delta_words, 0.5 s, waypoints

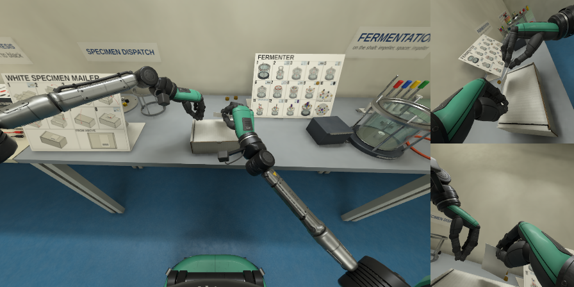R 34 302 427, -43 39 82, 11 -87 48, 0, tips 15 39 124, 21 51 126, 4 49 124, -12 47 122, -28 49 109. L -66 343 459, 17 98 8, -88 19 -44, 0, tips 15 -43 124, 21 -54 126, 4 -50 125, -13 -51 122, -27 -53 109. Base. Head 0 40. Camera 1295, 0 73 68, 100 0 0

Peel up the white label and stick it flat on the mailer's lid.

R right 1 down 4 away 2 ccw 4 tipright 3t500509497i499493497m501496498r500500500l500500500 L right 0t501497500i500502500m500500499l500499500 E501497
